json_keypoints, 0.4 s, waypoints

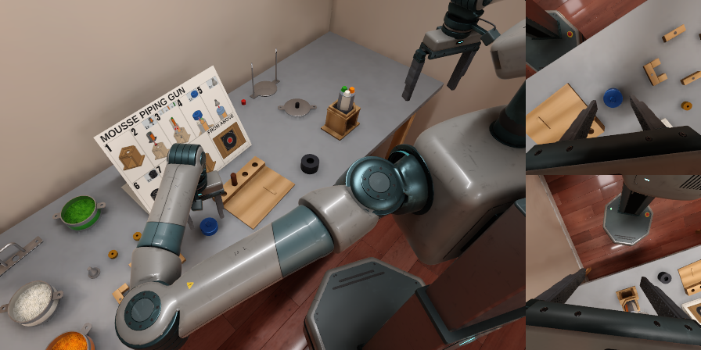R 362 -109 298, 0 0 -100, 0 100 0, 128. L 298 556 60, -1 0 -100, -11 99 0, 77. Base. Camera -221 516 888, 59 -15 -79, -29 -96 -3
{"right": {"points": [361.9, -109.1, 417.6, 361.6, -183.3, 297.8, 361.5, -35.3, 297.5]}, "left": {"points": [299.0, 556.6, 180.0, 293.1, 604.5, 59.9, 303.5, 508.0, 60.1]}, "base": [0.0, 0.0, 0.000]}

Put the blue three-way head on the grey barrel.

{"right": {"points": [361.2, -109.0, 417.9, 361.0, -183.1, 297.9, 361.0, -35.1, 297.8]}, "left": {"points": [299.0, 555.9, 136.4, 293.8, 604.4, 16.5, 304.2, 507.9, 16.3]}, "base": [-0.2, 0.1, 0.000]}
